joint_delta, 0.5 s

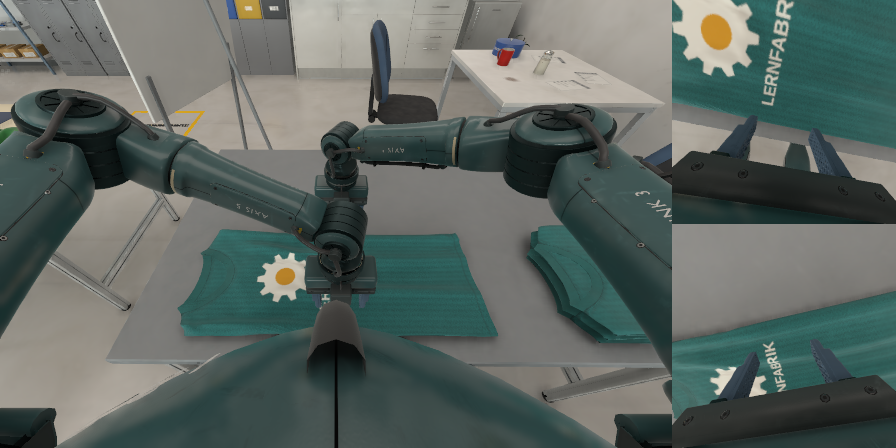R joints 89 7 -109 66 -83 73 59, 525 -12 901, 0 -1 -100, -1 -100 1, 72. L joints 92 11 -111 113 -97 70 102, 318 -8 901, 0 0 -100, -1 -100 0, 72. Torso joints 436. Base. Head 0 49. Camera 108 0 1361, 66 0 -75, 0 -100 0

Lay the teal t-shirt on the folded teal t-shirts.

R482492493487491486499500 L481495485490477488505500 B500500500
